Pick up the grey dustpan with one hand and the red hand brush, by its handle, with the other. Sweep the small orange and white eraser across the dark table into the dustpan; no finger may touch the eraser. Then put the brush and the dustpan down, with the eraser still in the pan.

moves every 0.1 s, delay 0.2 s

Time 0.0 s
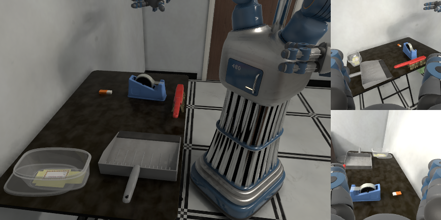C535 R480555543466507406406487533115t500428616i515570617m485570617e538485585 L578553388411507545546508589115t500572616i515429617m485429617e648492412

hold
R500501500 L500501500
R500506500e500506500 L500506500e500506500
R500512500e500513500 L500512500e500513500
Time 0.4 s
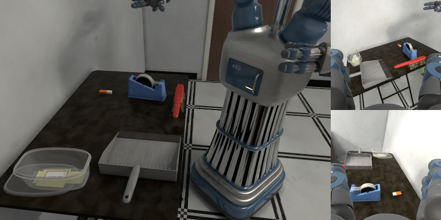C535 R480555543466507406406487533115t500428616i515570617m485570617e538485585 L578553388411507545546508589115t500572616i515429617m485429617e648492412

R500517501e501518500 L500517500e500518501
R501521501e500521500 L501521500e500521500
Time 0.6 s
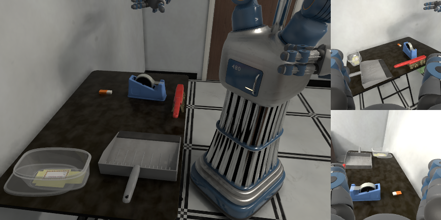C535 R480557543466507406406487533115t500428616i515570617m485570617e538486585 L578555388411507545546508589115t500572616i515429617m485429617e648493412

R501526500e497524501 L501525500e500524498
R500525500e497523501 L500525500e500523498
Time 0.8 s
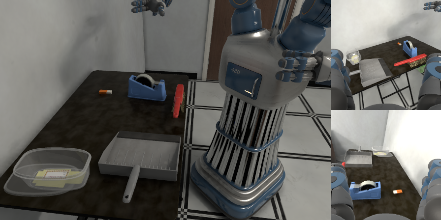C535 R480561543466507406406487533115t500428616i515570617m485570617e538490585 L578559388411507545546508589115t500572616i515429617m485429617e648497412

R500521500e499521501 L500522500e500521499
R500518500e501519500 L500518500e500518501
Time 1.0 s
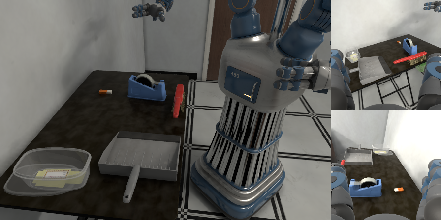C535 R480567543466507406406487533115t500428616i515570617m485570617e537495585 L578565388411507545546508589115t500572616i515429617m485429617e648503411

R500518500e501519499 L501518501e500519501
R500519500e500520499 L500519501e500520501
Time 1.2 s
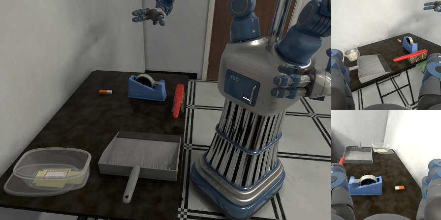C535 R480572543466507406406487533115t500428616i515570617m485570617e537500585 L578570388411507545546508589115t500572616i515429617m485429617e648508411

R500520500e500520500 L500520500e500520500
R501520500e500520501 L500520500e500520500
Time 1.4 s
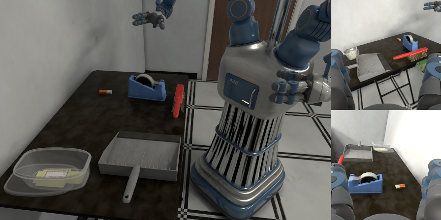C535 R480576543466507406406487533115t500428616i515570617m485570617e537504585 L578574389411507545546508589115t500572616i515429617m485429617e648512411

R501520501e500520500 L501520500e500520500
R500519500e500520500 L501519500e500520500
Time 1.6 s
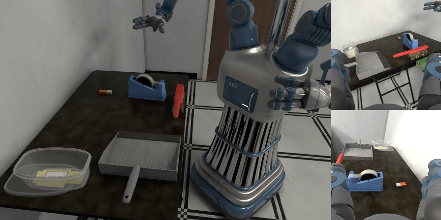C535 R480581543466507406406487533115t500428616i515570617m485570617e537509585 L578579388411507545546508589115t500572616i515429617m485429617e648516411

R500519500e500520500 L500519500e500520500
R500519500e500520500 L500519500e500520500
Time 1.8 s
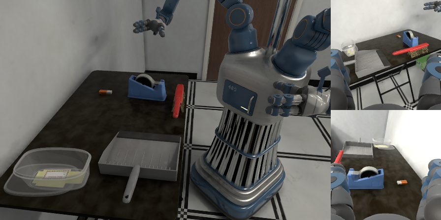C535 R480585543466507406406487533115t500428616i515570617m485570617e537514585 L578583388411507545546508589115t500572616i515429617m485429617e648521411

R500519500e500520500 L500519500e500519500
R500519500e500519500 L500519500e500519500
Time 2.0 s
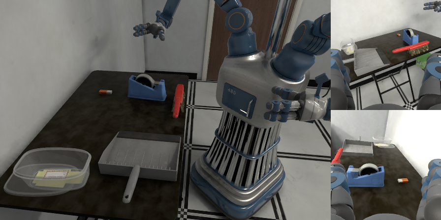C535 R480590543466507406406487533115t500428616i515570617m485570617e537518585 L578588388411507545546508589115t500572616i515429617m485429617e648525411

R501517500e501518499 L500516500e500518501
R501512500e504515498 L500512500e501515503
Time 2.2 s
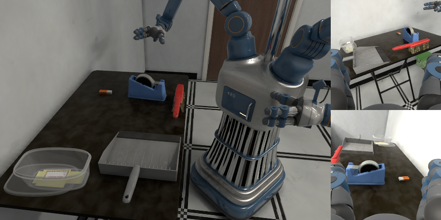C535 R480594543466507406406487533115t500428616i515570617m485570617e537522585 L578592388411507545546508589115t500572616i515429617m485429617e648530411

R500506501 L500506500
hold
